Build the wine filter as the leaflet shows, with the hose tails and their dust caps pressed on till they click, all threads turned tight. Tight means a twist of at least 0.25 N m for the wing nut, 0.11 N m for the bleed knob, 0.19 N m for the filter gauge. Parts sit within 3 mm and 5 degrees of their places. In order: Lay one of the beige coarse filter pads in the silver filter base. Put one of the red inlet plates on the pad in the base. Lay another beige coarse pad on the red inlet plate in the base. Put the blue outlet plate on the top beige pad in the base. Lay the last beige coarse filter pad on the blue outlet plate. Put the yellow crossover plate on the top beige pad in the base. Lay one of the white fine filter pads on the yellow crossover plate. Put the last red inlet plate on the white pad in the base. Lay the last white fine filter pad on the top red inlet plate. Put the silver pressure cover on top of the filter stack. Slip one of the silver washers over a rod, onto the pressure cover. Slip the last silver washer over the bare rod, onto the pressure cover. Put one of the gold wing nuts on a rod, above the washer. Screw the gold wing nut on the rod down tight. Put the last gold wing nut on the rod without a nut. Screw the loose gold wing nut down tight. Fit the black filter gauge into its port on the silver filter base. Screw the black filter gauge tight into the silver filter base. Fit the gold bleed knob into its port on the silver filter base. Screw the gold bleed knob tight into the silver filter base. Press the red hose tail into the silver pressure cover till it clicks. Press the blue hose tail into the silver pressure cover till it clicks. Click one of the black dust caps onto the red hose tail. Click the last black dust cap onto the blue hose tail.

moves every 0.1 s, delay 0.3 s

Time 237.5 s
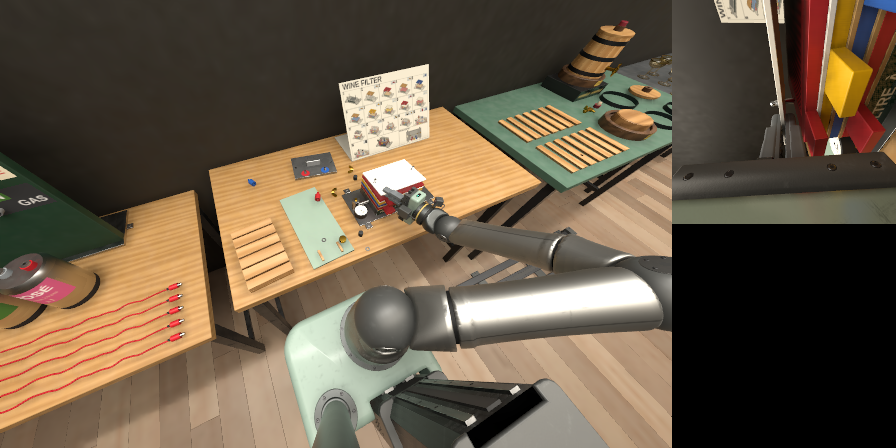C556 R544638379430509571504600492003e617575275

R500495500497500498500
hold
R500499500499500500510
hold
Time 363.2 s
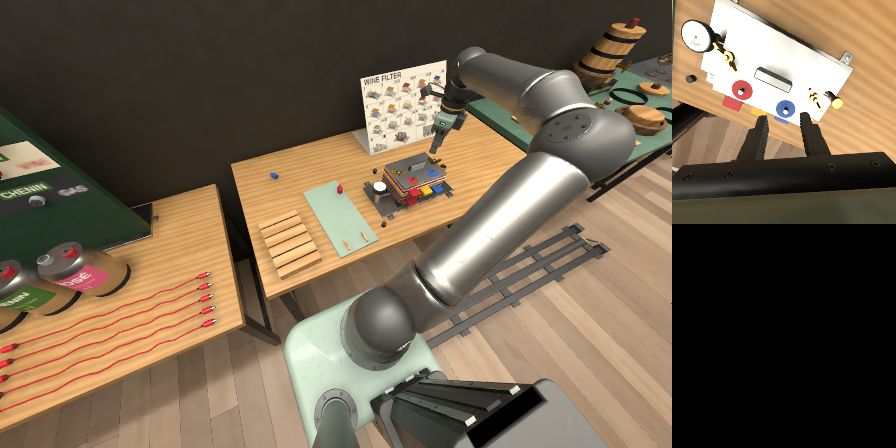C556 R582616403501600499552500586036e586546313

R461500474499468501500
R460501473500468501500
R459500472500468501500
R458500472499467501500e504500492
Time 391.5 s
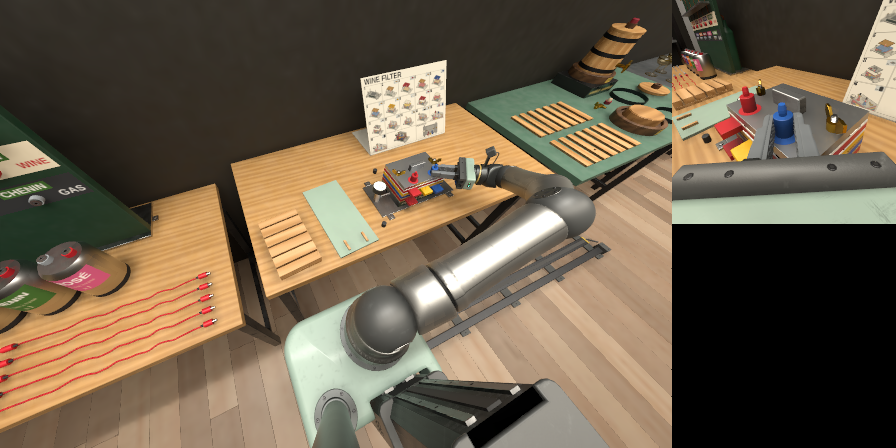C556 R588636401404512526526500596021e609584315

R500519501
hold
hold
R500514501
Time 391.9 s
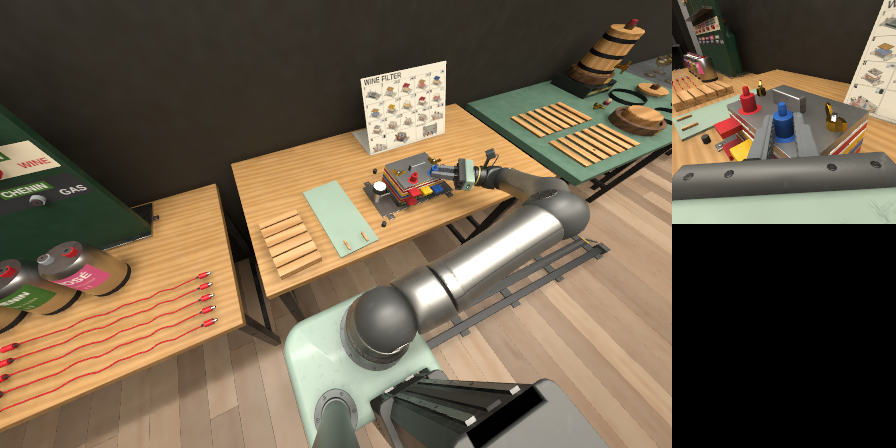C556 R588636402404509526526499597021e610586316

R500509501
R500504501
R500500501
R500499501
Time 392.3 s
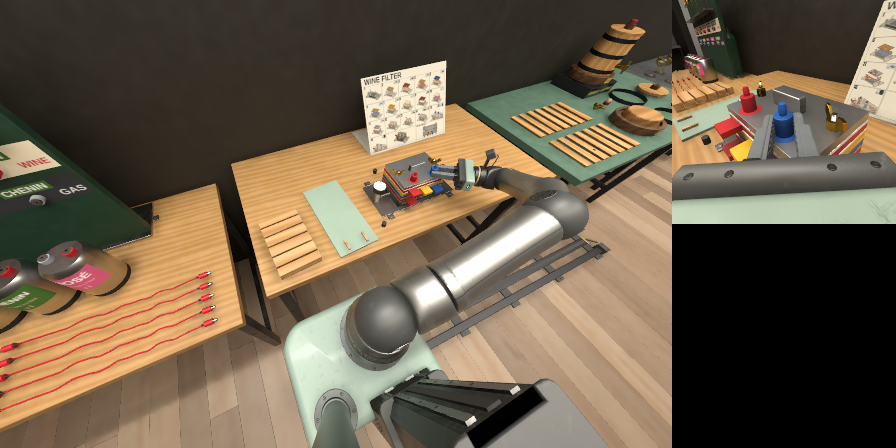C556 R588636402404509526526500597021e610586316

hold
R500500500
hold
R500499500
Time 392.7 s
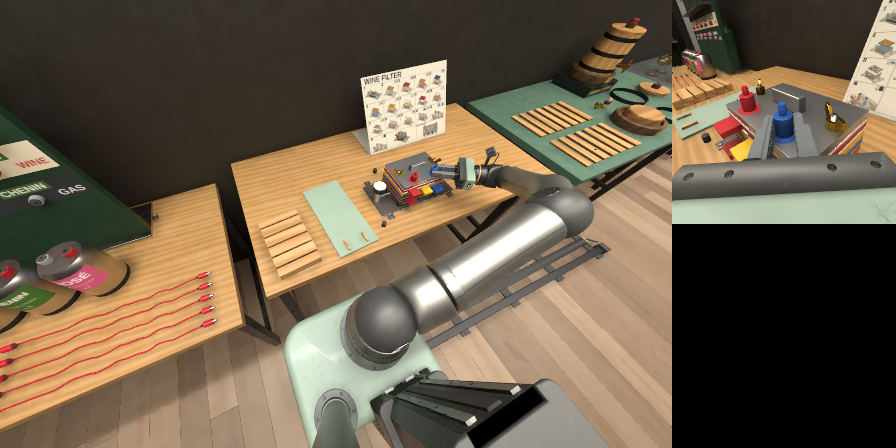C556 R588636401404512526526500596021e609584315

R500496500
R500493500
R500492500
R500492500
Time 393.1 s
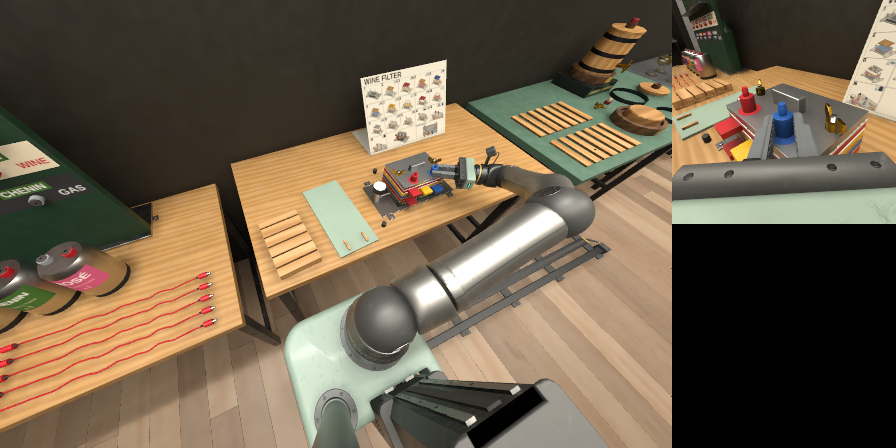C556 R588635401404512526526500596021e609583315

R500495500
hold
hold
R500503500501500502500
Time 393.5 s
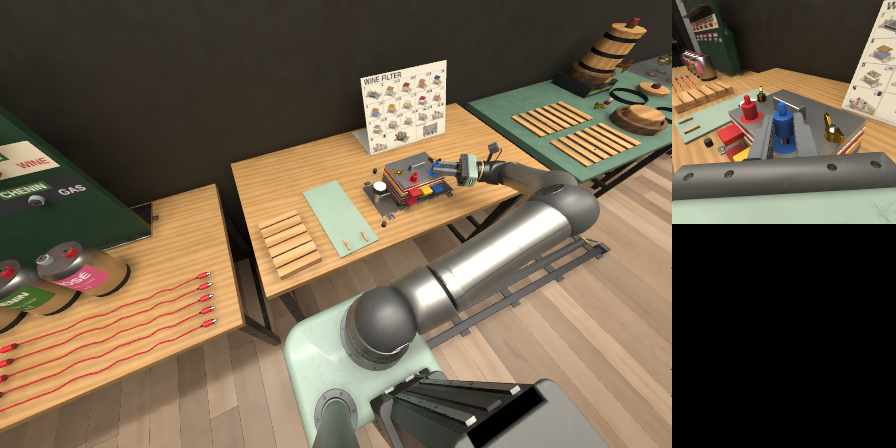C556 R588632401404512526526500596021e609581315

R500505500
R501506500
R500506499500500501500
hold
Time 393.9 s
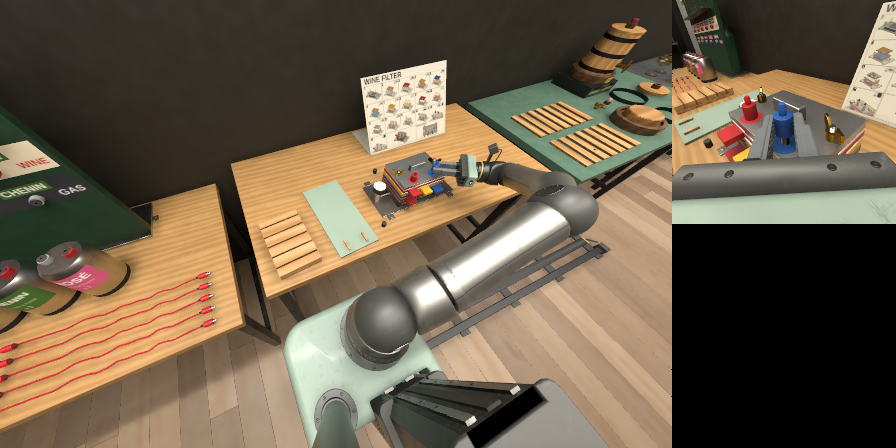C556 R588633401404511526526500596021e609582315

R500502500
hold
hold
R500504500
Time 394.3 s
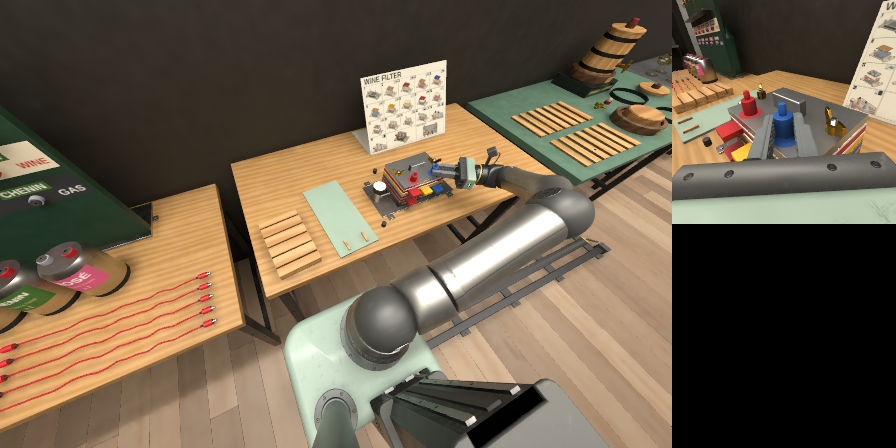C556 R588635401404509526526500596021e610584315

R500509500
R500511500
R500513500
R500517500
R500520500
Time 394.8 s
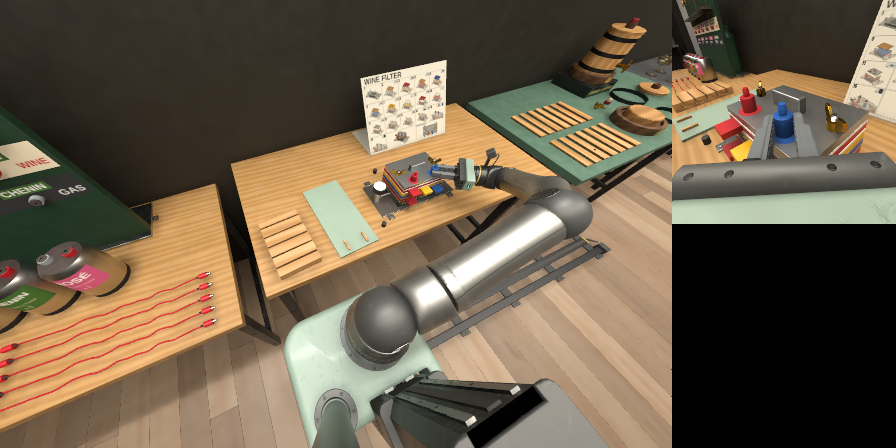C556 R588636401404509526526500596021e610585315

R500521500
hold
hold
R500516500
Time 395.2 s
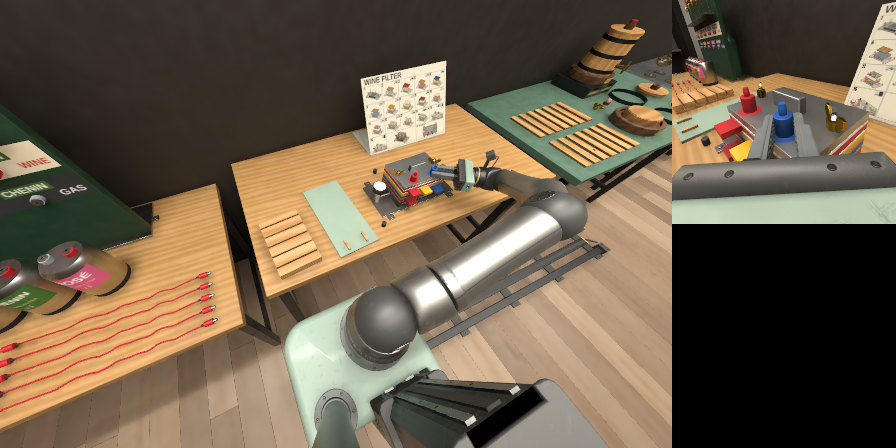C556 R588636402404506526526499597021e610588317

R500512500
R500507500
R500502500
hold
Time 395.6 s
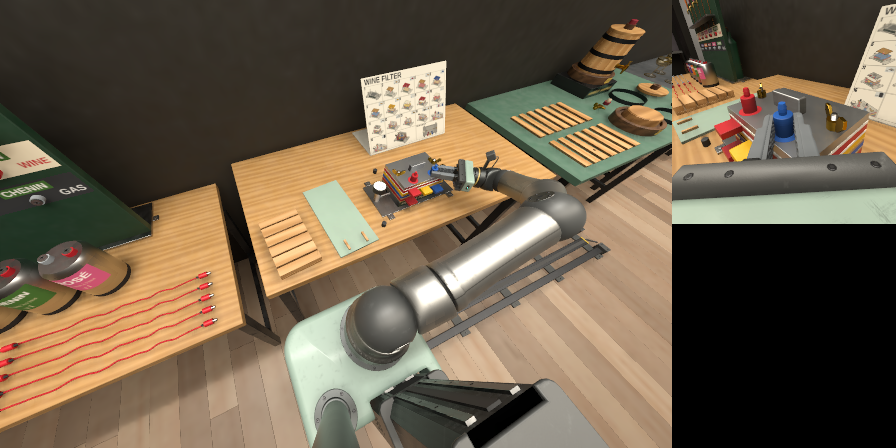C556 R588636402404505526526499597021e610588317

R500501500
hold
hold
R500501500500500499510
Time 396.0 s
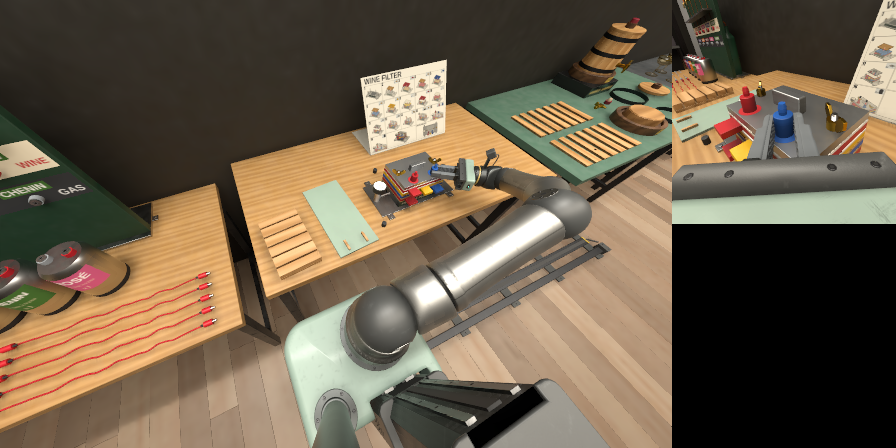C556 R588636401404509526526500596021e610585316

R500501500500500499508
R500501500500500500500
hold
R500498500
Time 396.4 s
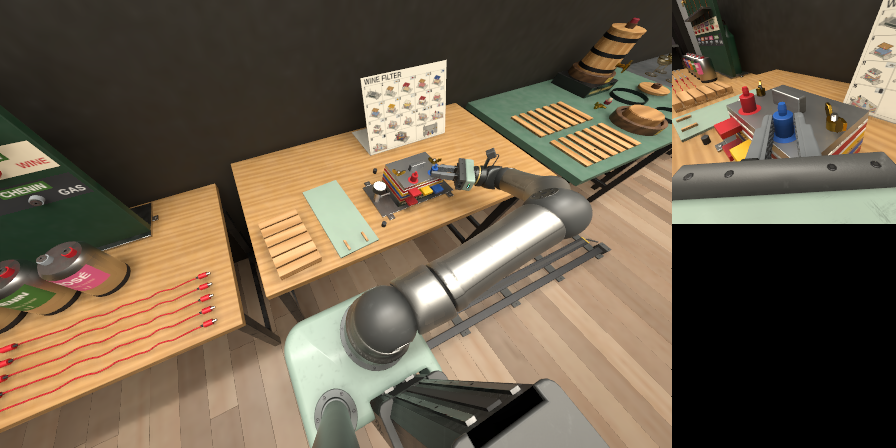C556 R588636401404510526527500596031e610585316

R500492500
R500487500
R500486500
R500489500
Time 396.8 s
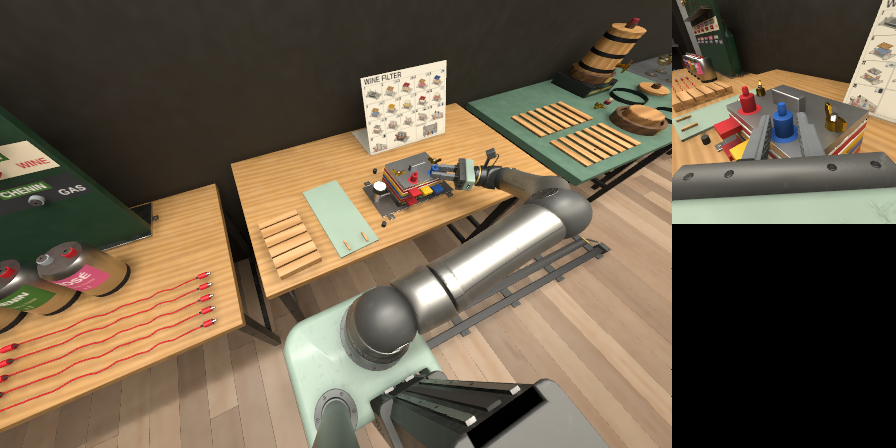C556 R588636401404510526527500596029e609585315

Re502500498
hold
hold
R500500500
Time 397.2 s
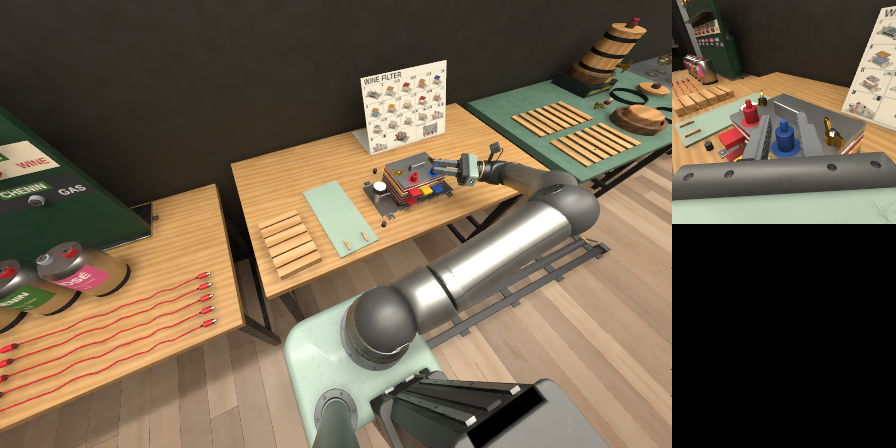C556 R588630401404510526526500596029e609581315

R500500500500500500471
hold
hold
hold
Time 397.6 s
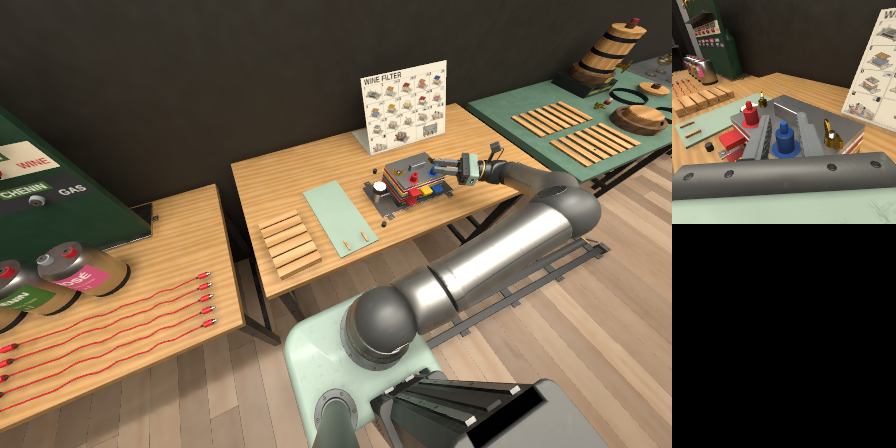C556 R588630401404510526527500596029e609582314

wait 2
R500504500
R500508500
R500512500
R500516500
R500520500
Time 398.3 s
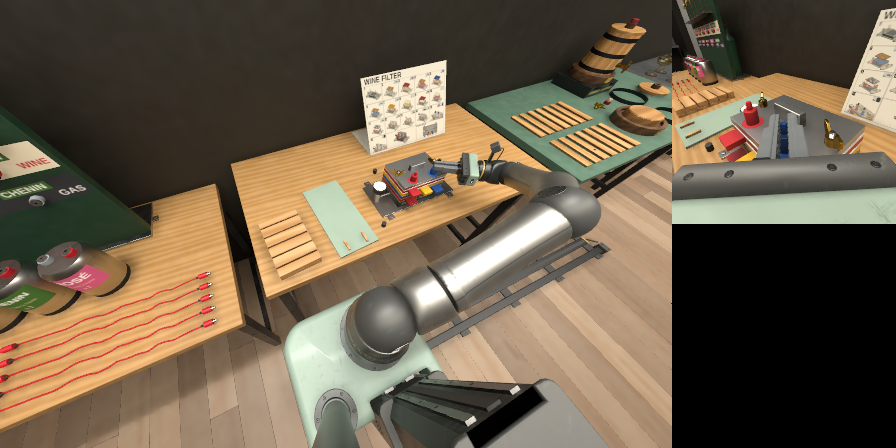C556 R588630401404509526526500596008e609582314

R500524500
hold
hold
hold
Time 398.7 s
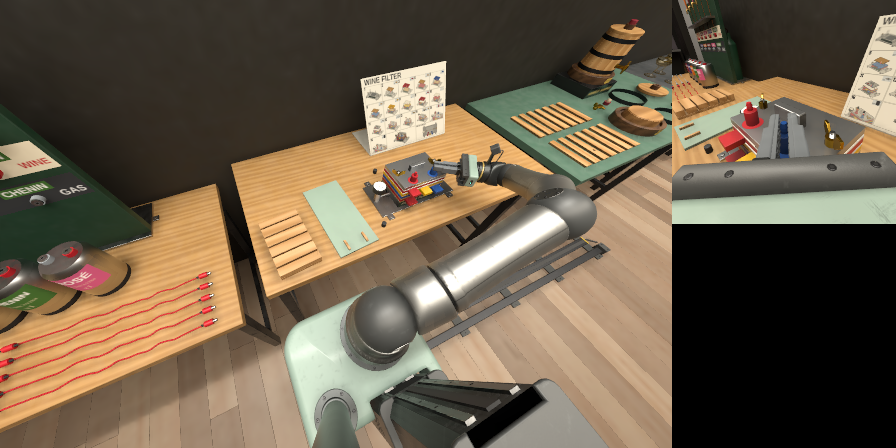C556 R588630402404506526526499596008e610584315

R500518500
R500512500
R500506500
R500500500
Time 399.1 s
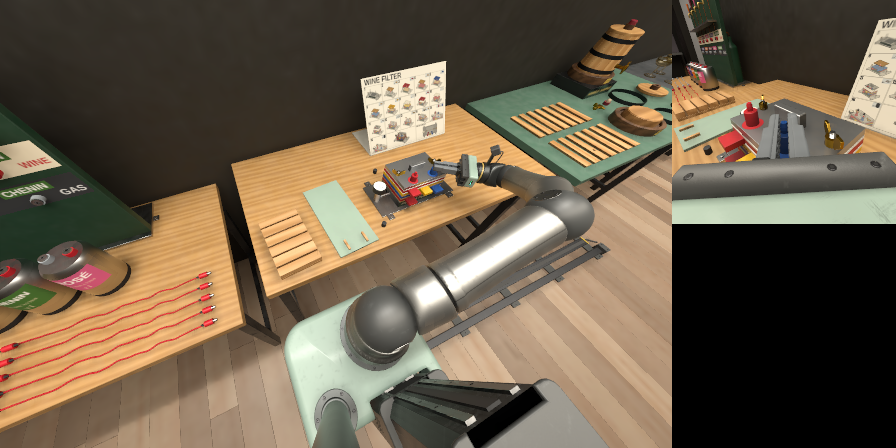C556 R588630402404504526526498596008e610585315

R500499500
hold
hold
hold
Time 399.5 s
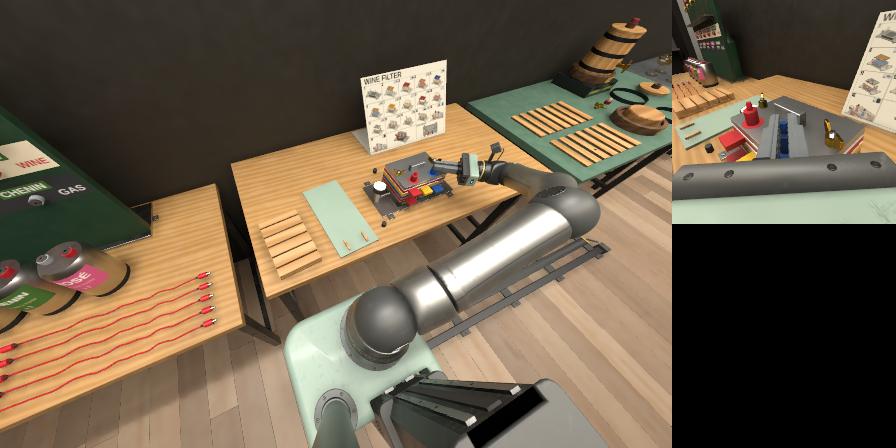C556 R588630401404509526526500596008e609582314

hold
R500498500
hold
hold
R500498500500500500514
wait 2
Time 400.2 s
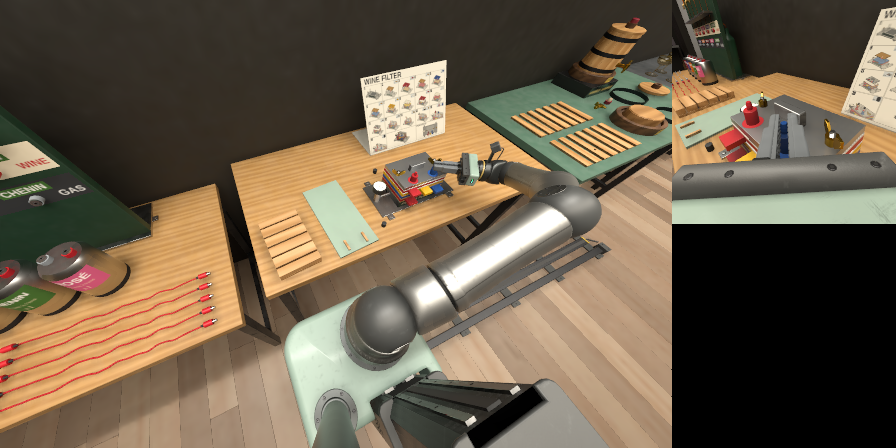C556 R588630401404510526526500596008e609581314

hold
R505494499499500499500
R513479498498500496500
R503477505495501490500
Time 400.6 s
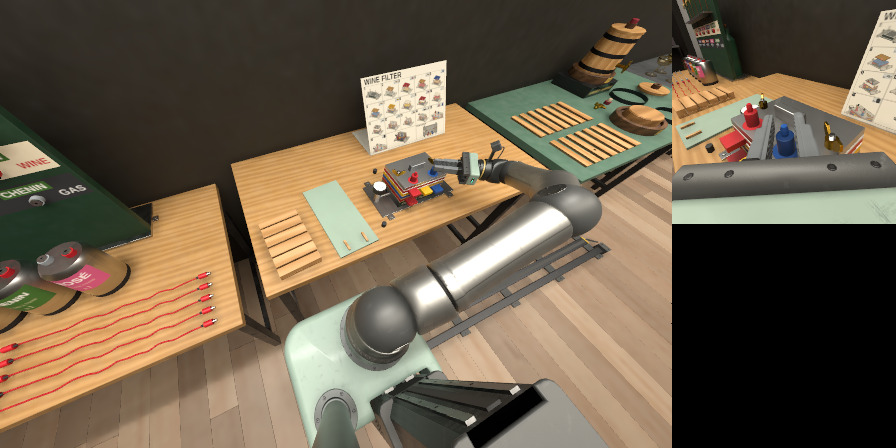C556 R588629401404510526526500596022e609581314

R476487518490501483500
R456498527487501477508
R453504529485503473500e457454519
R457507527485504471500e452458520
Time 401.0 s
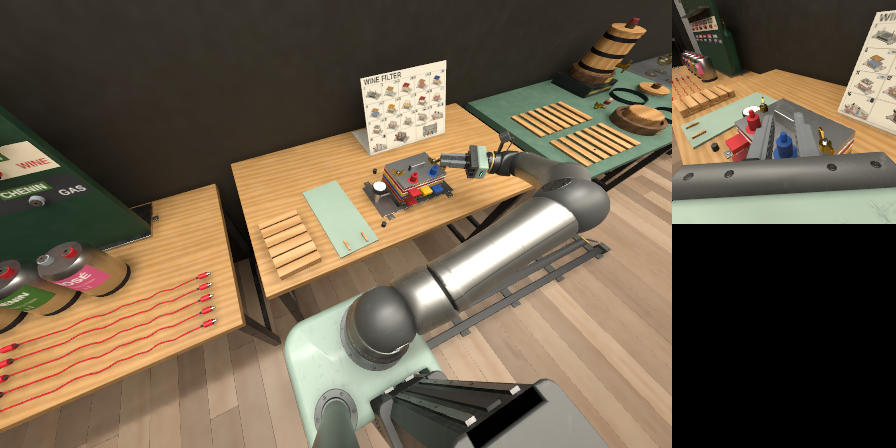C556 R590623402405518527527502596022e606574314

R459508526485504470500e447463523
R461510525486505470500
R463513524487506470500
R466521522488507470500
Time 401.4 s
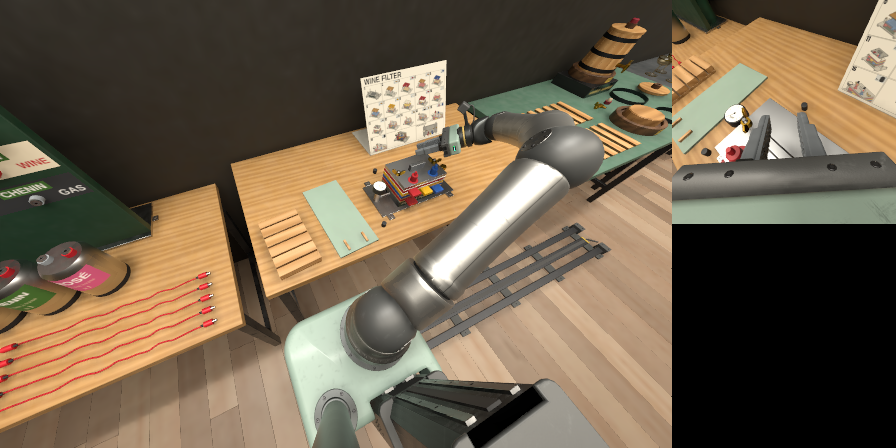C556 R573623412418553522532510594030e588555323

R470532520488507470500
R476541517490507472500
R481548513492506474500
R488545508494505480500
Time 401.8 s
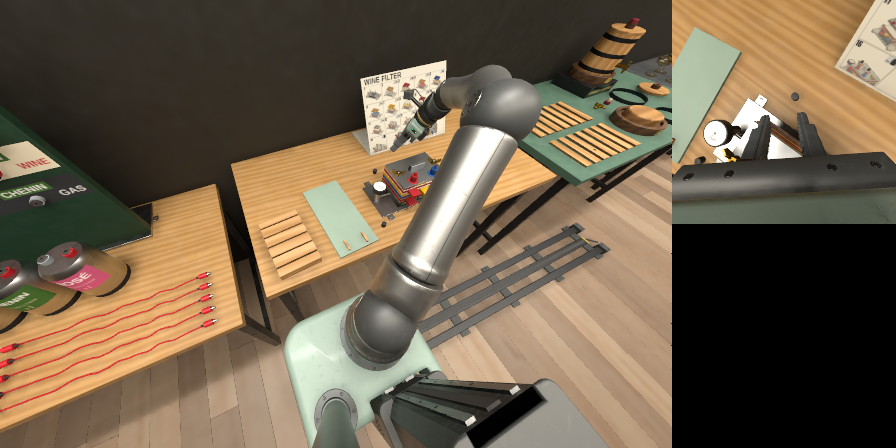C556 R554630424458590511546511588030e563546334

R494537505496503488500
R499524501498502494500e493513510
R500510499
R500502499
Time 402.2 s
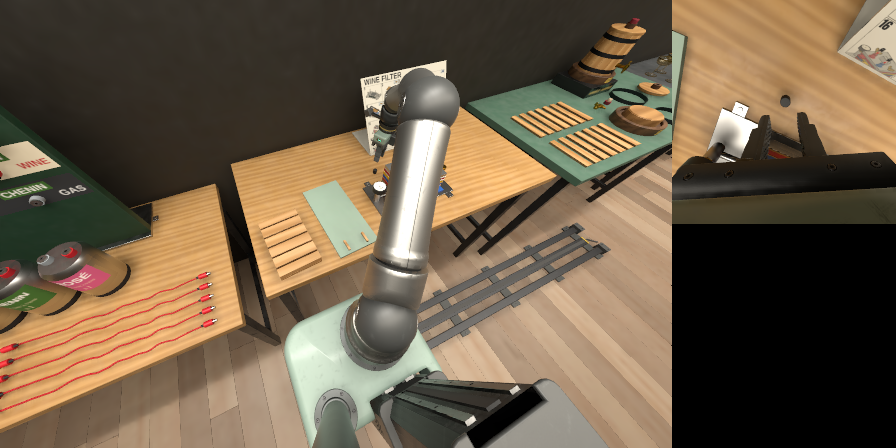C556 R545649430495600502557502582030e542552347

hold
hold
hold
hold
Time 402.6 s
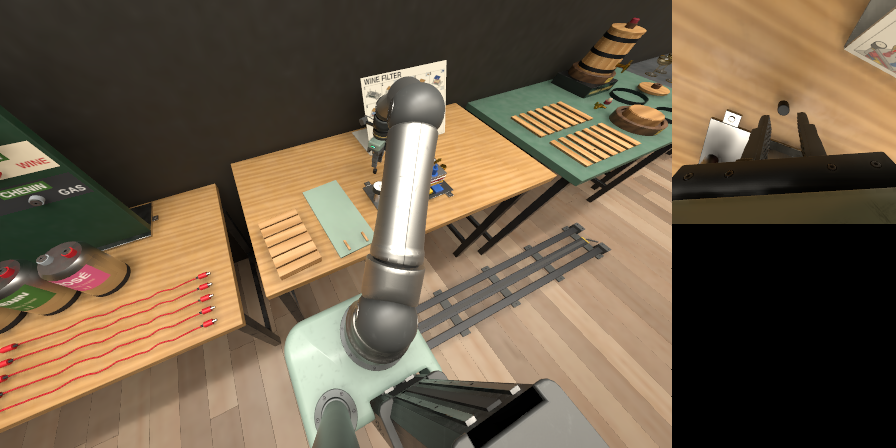C556 R545655430500600500558500581030e540555350

R500502500
hold
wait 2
R499513500
R499525500
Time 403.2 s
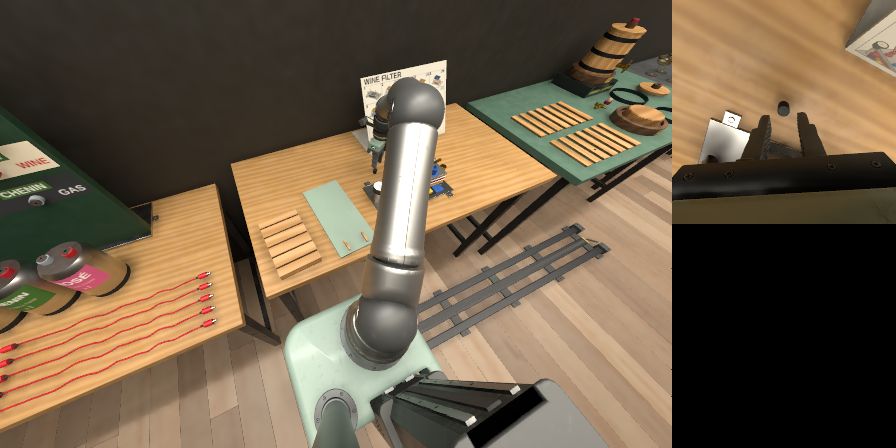C556 R545655430500600500558500581030e540555350

R500524500
R500515500
R500508500
hold
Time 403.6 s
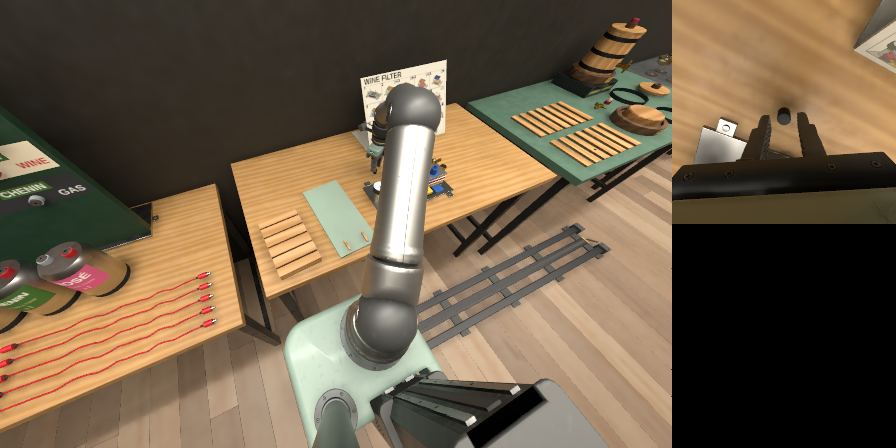C556 R545662430500600500558500581030e540558351

hold
R500499500500500500470
hold
R500500500
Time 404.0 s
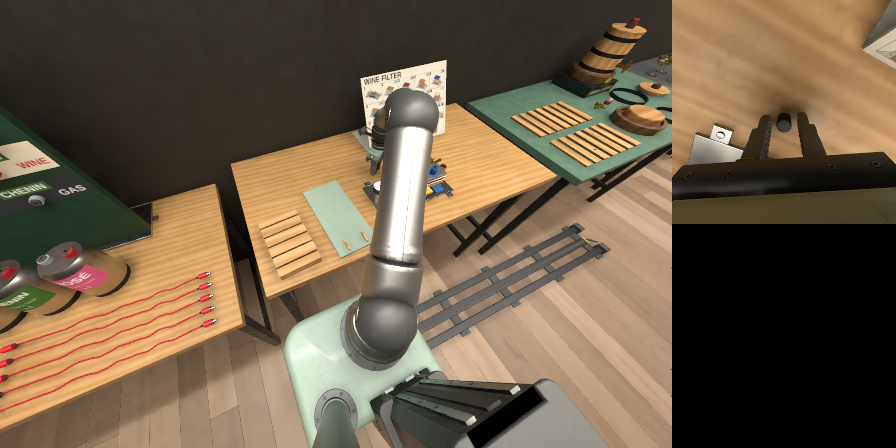C556 R545665430500600500558500581030e540560353

hold
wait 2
R502478497
R504456493500502500500
R507445488500505500500
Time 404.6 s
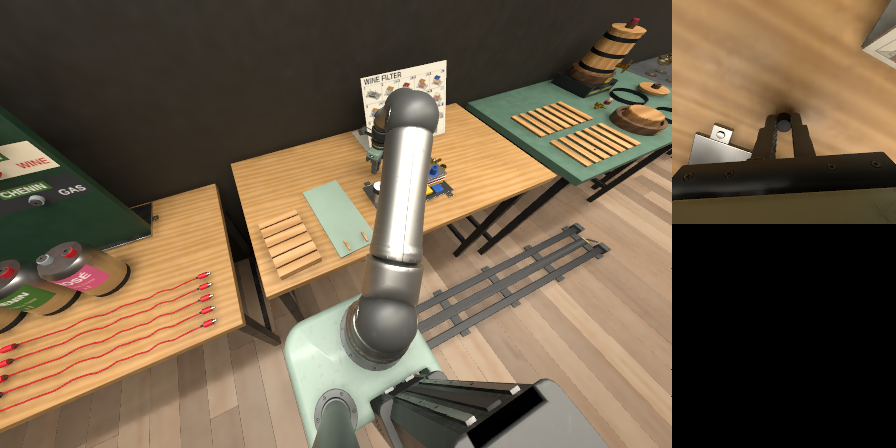C556 R545665430500600500558500581016e540560353

R510445485499507500500
R514445481499508500500e504469472
R516448476500509500500e505470470
R521457468500511500500
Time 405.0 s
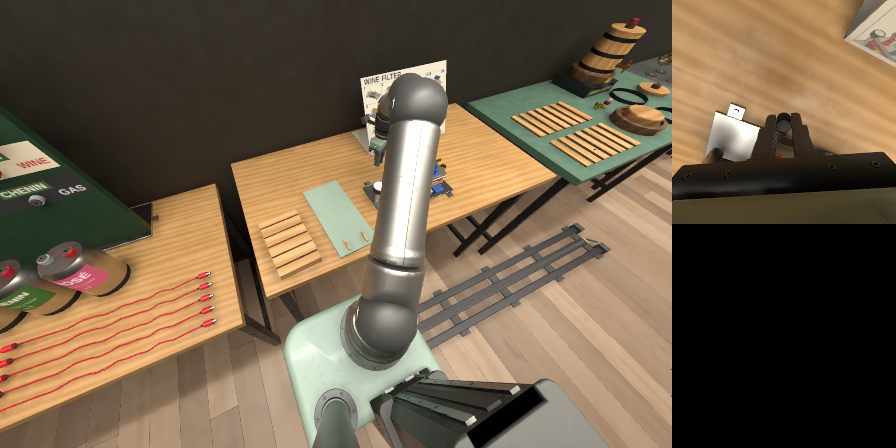C556 R546649427500600500561500579016e540550346

R525467461499511500500
R530481455499510500500
R532493453500509500500
R528501458500507500500
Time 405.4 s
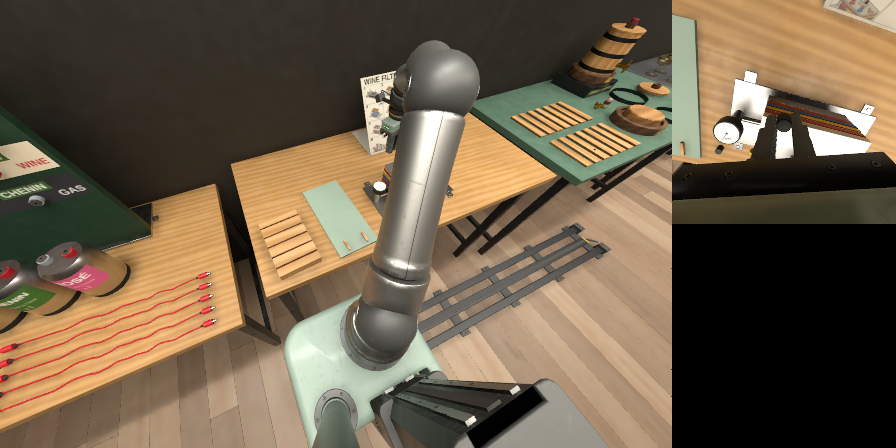C556 R554627416500600501572499570016e541537332

R522506467499505500500
R513511481
R506512492500501500500
R502508498
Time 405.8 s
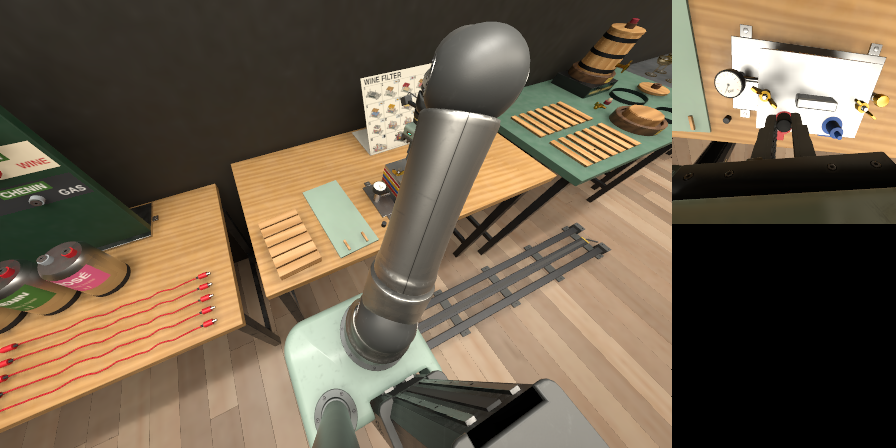C556 R567622397500600501581499559016e542527318

R500503500
hold
hold
hold
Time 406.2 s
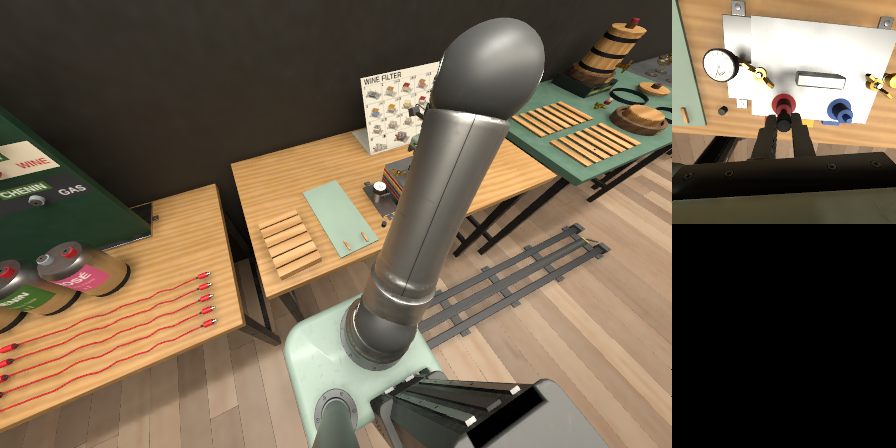C556 R571626391500600500582500557016e543526316

hold
R500502500
R500505499
R500507500
R500506500
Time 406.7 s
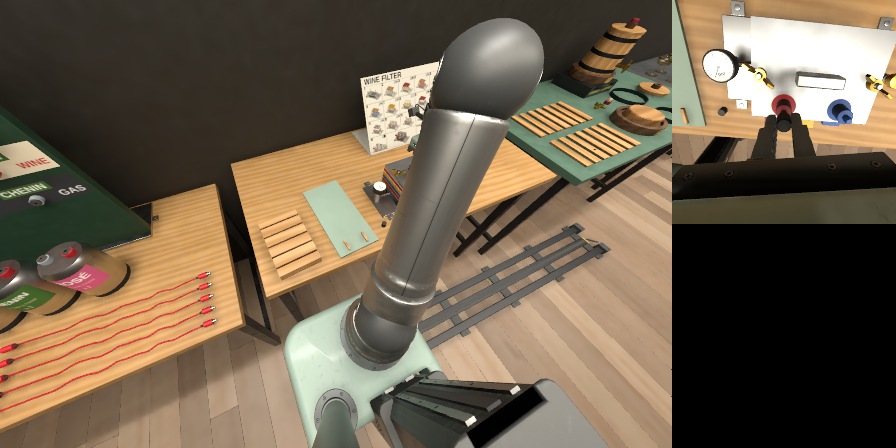C556 R571627392500600500582500557016e543526316

hold
hold
hold
R500504500
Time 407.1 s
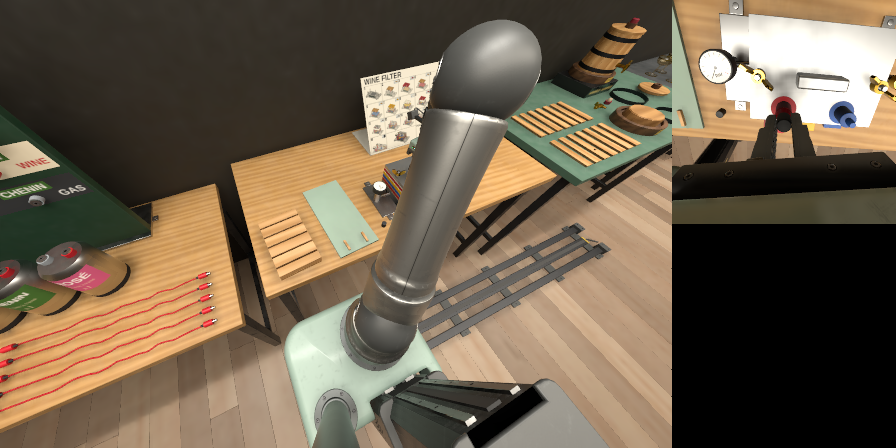C556 R571629392500600500582500557016e544527317

R500508500
R500510500e505502503
R500509500
R500513500
R500516500
